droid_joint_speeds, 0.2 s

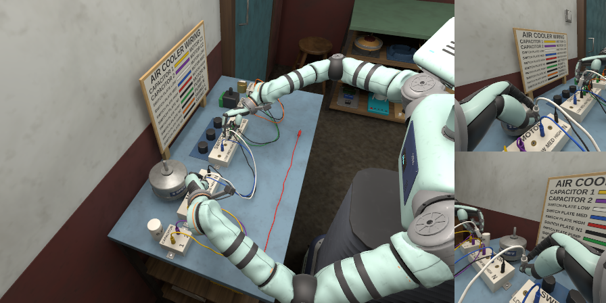R joints 76 55 -67 86 101 -20 32, 645 -62 912, 2 69 -73, 92 28 28, 0, tips 13 31 105, 13 50 106, 6 38 53. L joints 49 32 -4 83 94 -73 25, 644 149 913, 1 -69 -72, -91 29 -29, 0, tips 11 -31 104, 13 -49 106, 6 -38 54. Torso joints 179. Base. Camera 387 583 1581, 26 -63 -74, -93 -36 -2

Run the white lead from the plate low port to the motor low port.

[-0.04, -0.57, 0.35, -1.03, 1.13, -0.87, -0.73, 1.00, 0.000, 0.000, 0.000, 0.000, 0.000, 0.000, 0.000, 0.000, 0.000, 0.49, -0.09, -0.16, -1.02, 0.23, -0.20, -0.07, 1.00, 0.002, -0.006, 0.000, 0.000, 0.000, 0.000, 0.000, 0.000, 0.000, -0.001, 0.000, 0.000, 0.00]
